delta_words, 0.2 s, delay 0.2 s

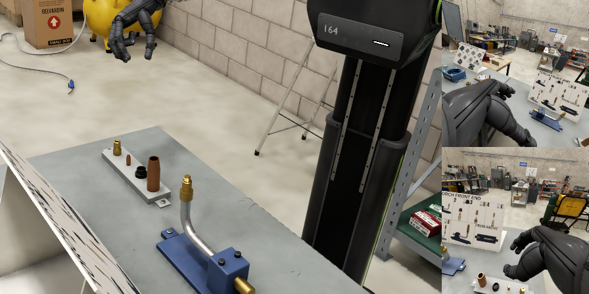R -130 320 887, 25 82 -51, -90 -1 -45, 28, tips 13 19 104, 20 60 105, 5 60 104, -9 34 55, -18 33 50. L 399 169 629, -75 63 18, 19 -6 98, 81, tips 13 10 103, 18 -89 104, 3 -89 105, -11 -90 102, -24 -88 86. Base. Camera 570, 4 49 87, 100 -9 0

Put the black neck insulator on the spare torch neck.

R right 11 down 14 near 16 tipaway 4 ccw 10 tipleft 16 open 6t500496501i500502500m500502501r500500500l500500500 L right 0 B500500500
